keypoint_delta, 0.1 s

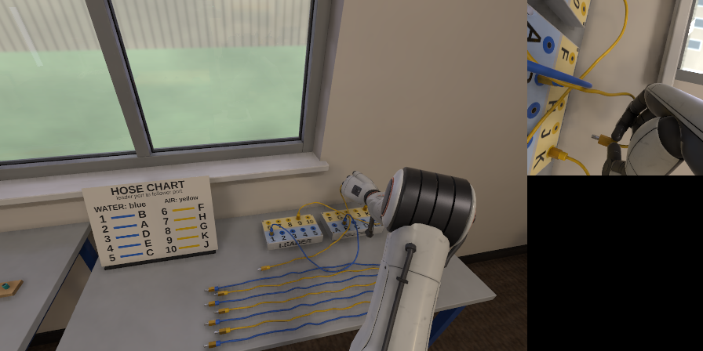R 415 624 813, 57 46 68, -75 -5 66, 0, tips 24 52 155, 26 78 158, 9 64 89, -15 61 79, -31 59 72. Base. Camera 775, 0 56 83, 100 0 0

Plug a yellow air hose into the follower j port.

R499501500504501497497500503t501511495i502488492m500501499r500501498l500501499 B500500500
